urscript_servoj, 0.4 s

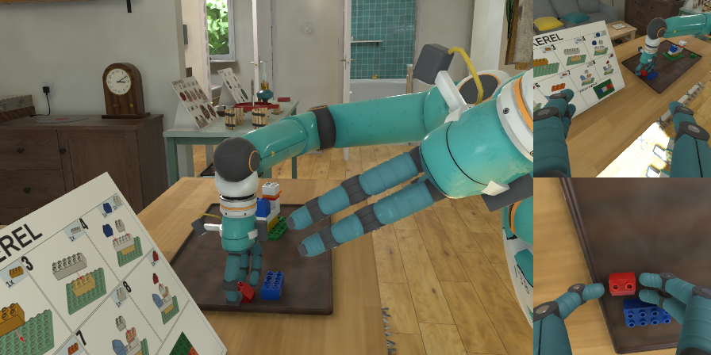R joints 74 70 -49 106 -100 91 -13, 491 -272 14, 0 -1 -100, -43 -90 1, 42, tips 0 -31 129, 12 29 130, -12 29 131. L joints 68 58 -2 139 -95 83 -70, 426 86 281, 42 -70 -58, -86 -51 -2, 126, tips 0 75 145, 12 -74 147, -12 -74 147. Torso joints 396. Base. Camera 590 458 423, -19 -94 -27, -98 20 -3
servoj([1.2956, 1.2281, -0.8581, 1.8571, -1.7473, 1.5871, -0.2353]) # right
rq_move(170) # right
set_thumb([0.000, -0.031, 0.129]) # right
set_index([0.012, 0.029, 0.130]) # right
set_middle([-0.012, 0.029, 0.131]) # right
servoj([1.1829, 1.0154, -0.0312, 2.4237, -1.6657, 1.4447, -1.2285]) # left
rq_move(0) # left
set_thumb([0.000, 0.075, 0.145]) # left
set_index([0.012, -0.074, 0.147]) # left
set_middle([-0.012, -0.074, 0.147]) # left
set_torso([0.396])
set_base([0.000, 0.000, 0.0000])

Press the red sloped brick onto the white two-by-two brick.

servoj([1.2961, 1.2271, -0.8585, 1.8571, -1.7479, 1.5870, -0.2343]) # right
rq_move(192) # right
set_thumb([0.000, -0.025, 0.129]) # right
set_index([0.012, 0.024, 0.130]) # right
set_middle([-0.012, 0.024, 0.130]) # right
